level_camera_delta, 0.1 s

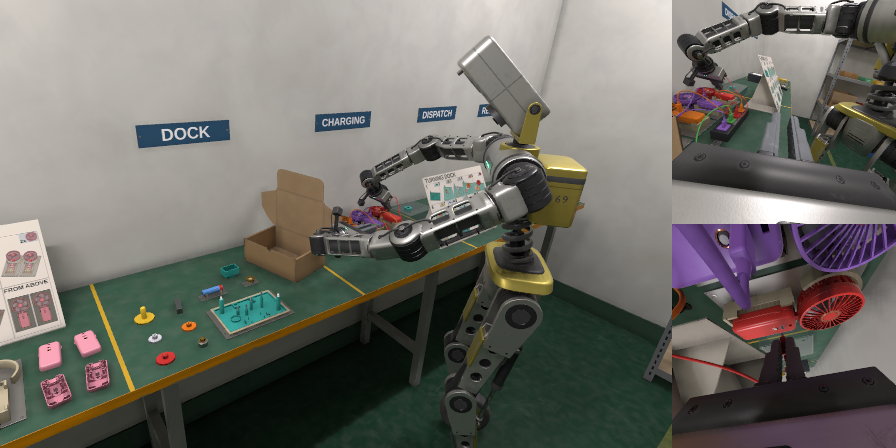R 269 642 1707, 53 74 42, -61 0 79, 7. L 139 529 1202, 76 0 65, 65 0 -76, 12. Base. Camera 1507, 2 40 92, 100 -5 0

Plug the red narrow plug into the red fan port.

R500507500500500500493 L500500500 B500500500
